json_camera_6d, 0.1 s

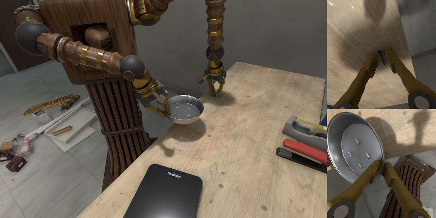R 6 11 644, 45 62 64, -84 54 8, 4. L 252 -84 855, 22 68 70, -66 -43 62, 17. Camera 499, -6 -79 -61
{"right": {"position": [0.006, 0.011, 0.644], "rotation": [0.297, 0.574, -0.763, -0.839, 0.538, 0.078], "gripper": 0.004}, "left": {"position": [0.252, -0.084, 0.855], "rotation": [-0.722, 0.595, -0.352, -0.657, -0.431, 0.619], "gripper": 0.017}}

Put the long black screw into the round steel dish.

{"right": {"position": [0.006, 0.011, 0.643], "rotation": [0.298, 0.574, -0.763, -0.838, 0.540, 0.080], "gripper": 0.000}, "left": {"position": [0.252, -0.074, 0.863], "rotation": [-0.722, 0.596, -0.353, -0.657, -0.428, 0.620], "gripper": 0.017}}
